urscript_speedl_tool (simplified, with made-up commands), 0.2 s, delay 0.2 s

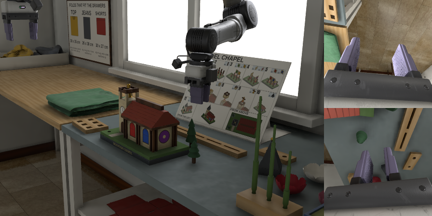R 115 277 1154, 0 100 0, 60 0 80, 24. L -433 101 1237, 0 100 0, -80 0 -60, 62. Base. Camera 459, 0 26 97, 100 -1 0

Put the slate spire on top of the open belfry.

right: speedl(in_tool([-0.240, -0.006, 0.040, -0.03, -0.02, -0.26]), a=5)
right: rq_move(191)
left: speedl(in_tool([0.000, 0.000, 0.000, 0.00, 0.00, 0.00]), a=5)
left: rq_move(88)
set_base([0.000, 0.000, 0.00])
